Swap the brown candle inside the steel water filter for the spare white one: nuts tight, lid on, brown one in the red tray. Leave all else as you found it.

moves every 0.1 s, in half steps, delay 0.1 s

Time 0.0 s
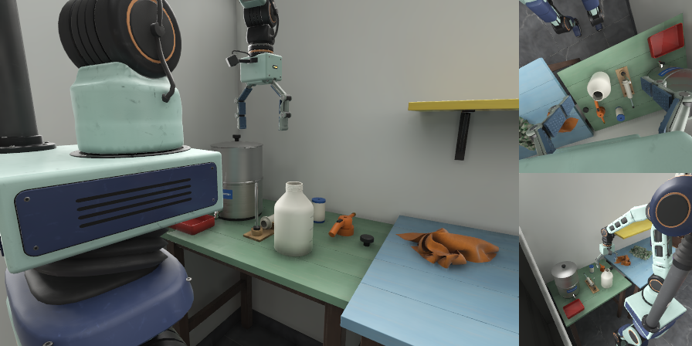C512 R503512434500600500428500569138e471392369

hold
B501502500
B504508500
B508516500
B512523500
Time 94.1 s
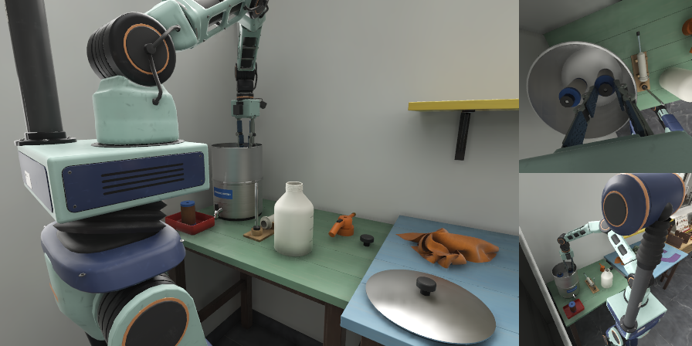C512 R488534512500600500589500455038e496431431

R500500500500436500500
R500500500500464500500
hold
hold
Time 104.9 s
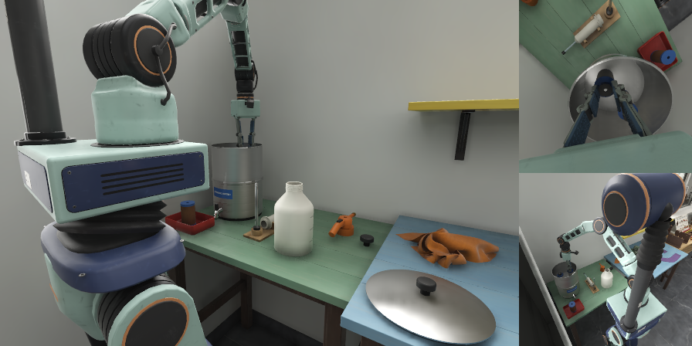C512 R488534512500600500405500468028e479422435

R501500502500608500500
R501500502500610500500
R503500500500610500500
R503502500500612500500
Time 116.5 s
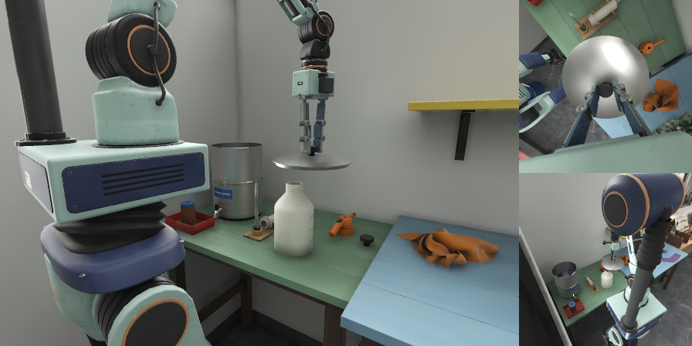C512 R533521434500600500578500562030e473396400

R440480592500474500500
R442480591501474502500
R440480592501474502500
R440480592500474500500
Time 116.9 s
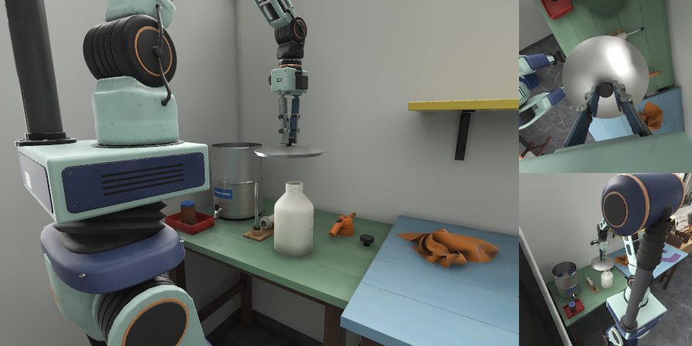C512 R520516455500600499564501577030e468396404

R441480589500474500500
R442480591503474500500
R440480592503474500500
R441480589501474502500
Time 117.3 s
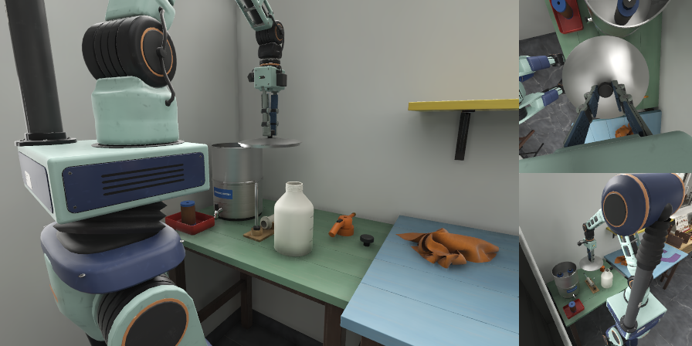C512 R507512475500600499547501588030e465399411

R440480594501474502500
R440482592500476500500
R440482592502474499500
R438486593503474500500
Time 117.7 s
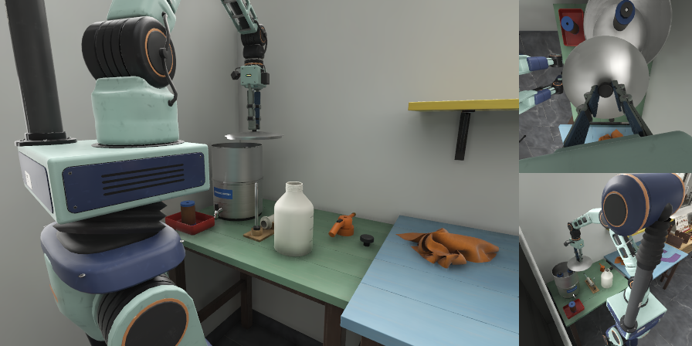C512 R494508496500600499529501596030e463405421

R440492592503474500500
R443506589501474502500
R449520580500474500500
R465538552503474500500
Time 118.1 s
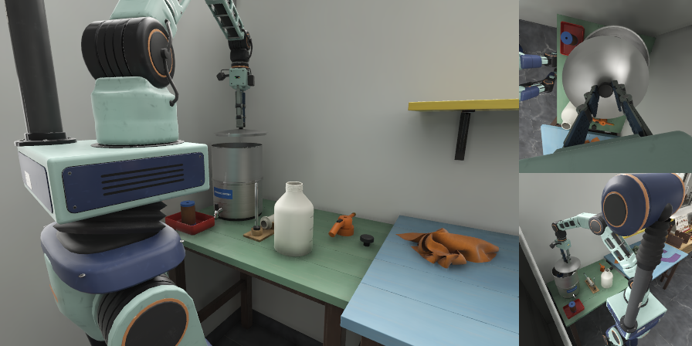C512 R481510516500600498509502600030e461415434

R486546522503476500500
R498530504503486500500
hold
R502498499500500500500
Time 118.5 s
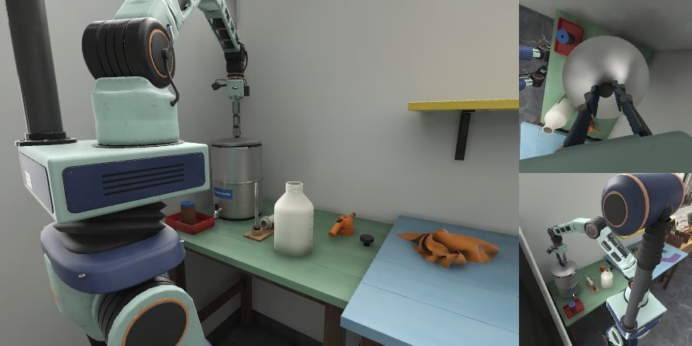C512 R479516519500600500498500600030e461418437

hold
hold
hold
R499502498
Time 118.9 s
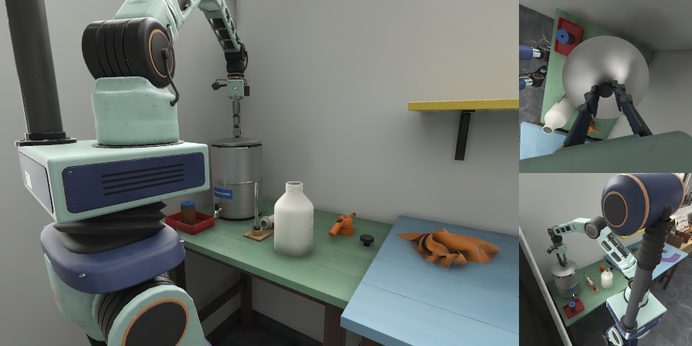C512 R480516518500600500498500600030e461419437

R497508500
R497510500
R500510500
R500510500
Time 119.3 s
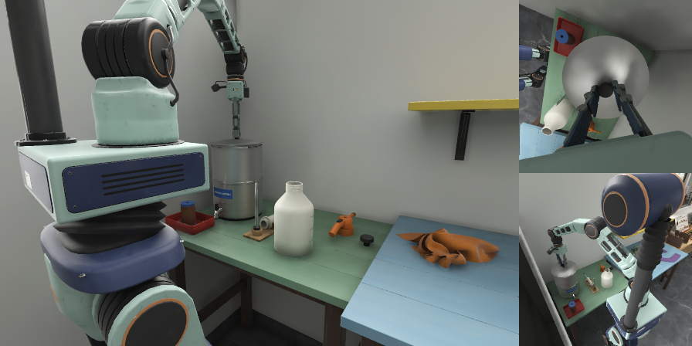C512 R479518518500600500498500600030e461419438

R500510500
R500508500
R500508500
R500510500
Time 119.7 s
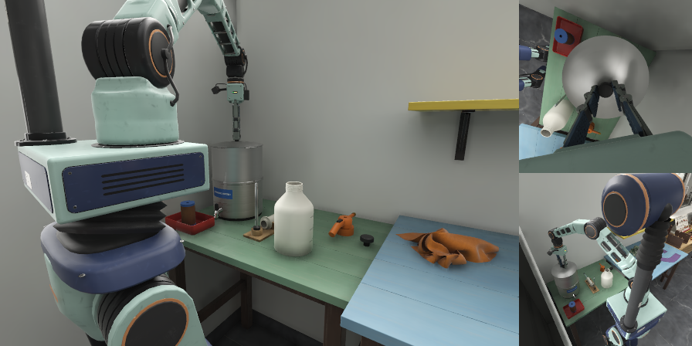C512 R479520519500600500498500600030e461420438

R500500500
hold
hold
hold
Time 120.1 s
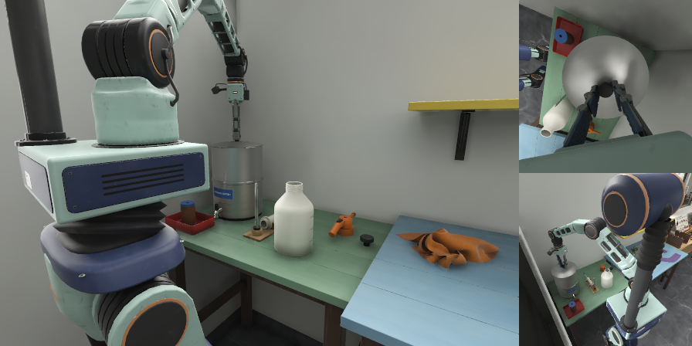C512 R479520519500600500498500600030e461420438

hold
hold
R500500500500500500530
hold
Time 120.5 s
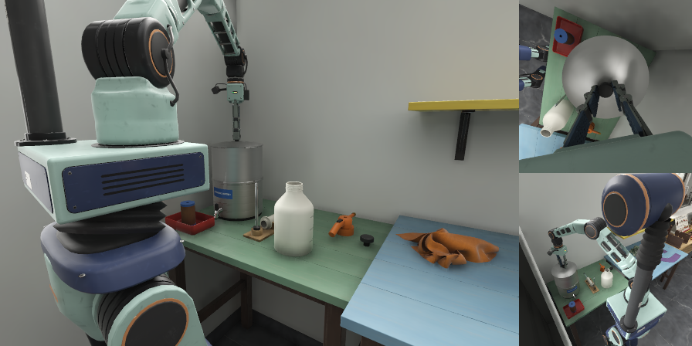C512 R479520519500600500498500600030e461420438

hold
hold
hold
hold
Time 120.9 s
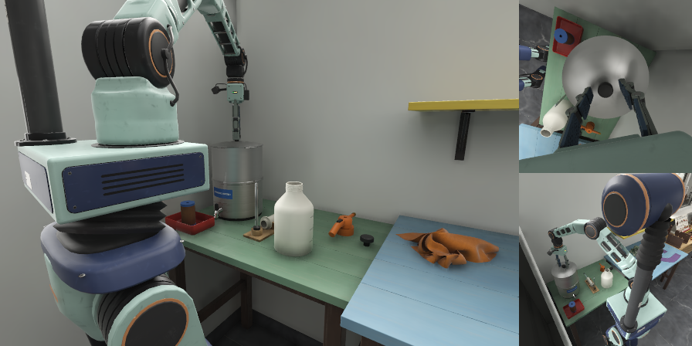C512 R479520519500600500498500600061e461420438

R499496498
R499468496
R499438491
R493428463
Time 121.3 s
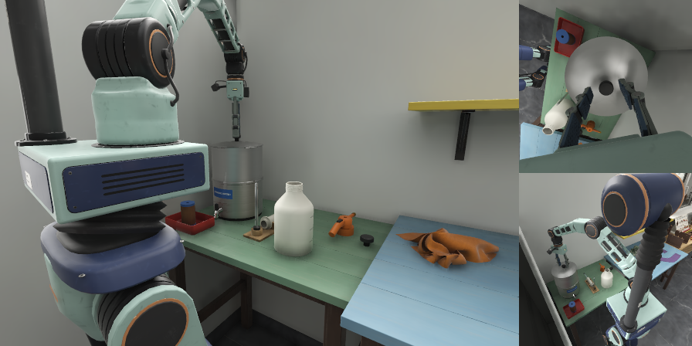C512 R479513518500600500498500600060e461417436

R487438433
R486450424
R487466433
R493484459
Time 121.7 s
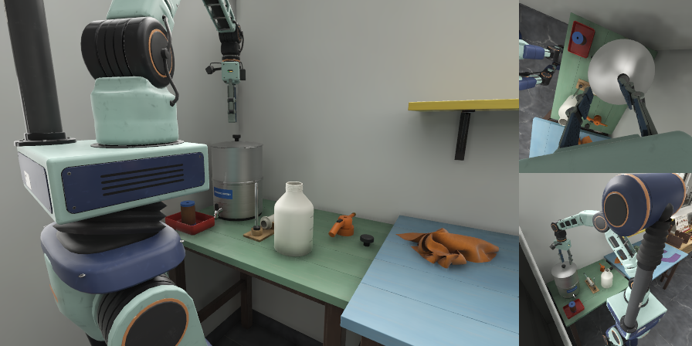C512 R476502503500600500498500600060e458404421

R498494487
hold
hold
hold
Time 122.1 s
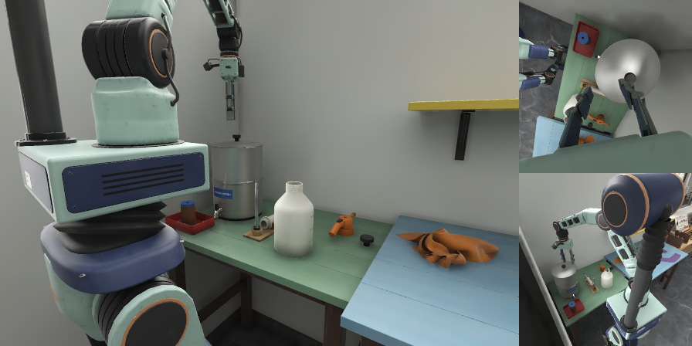C512 R476501501500600500498500600060e458403420

hold
hold
hold
hold
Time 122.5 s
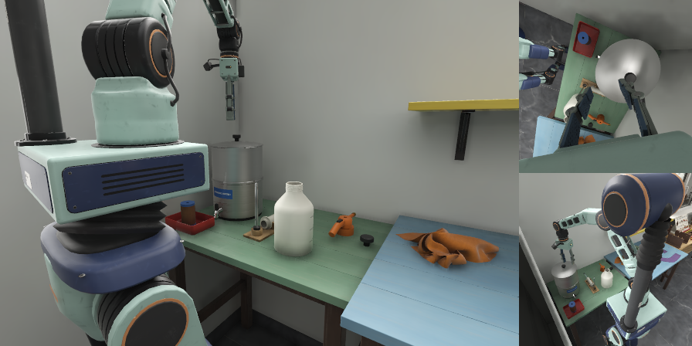C512 R476501501500600500498500600060e458403420

hold
hold
hold
hold
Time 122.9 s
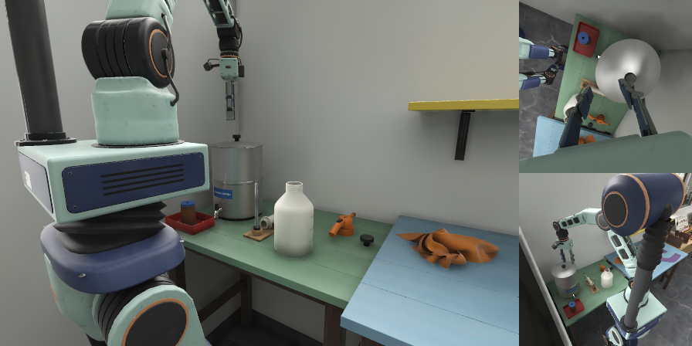C512 R476501501500600500498500600060e458403420

hold
hold
hold
hold
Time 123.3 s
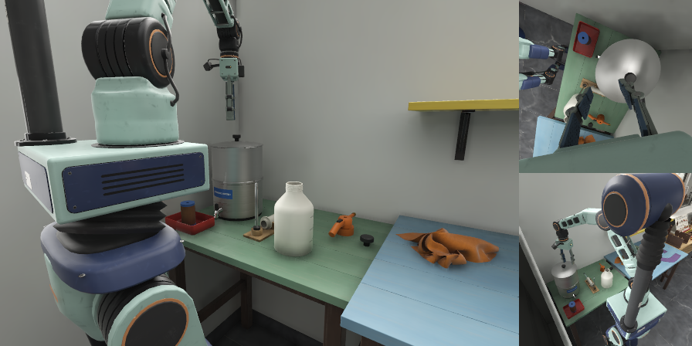C512 R476501501500600500498500600060e458403420

done
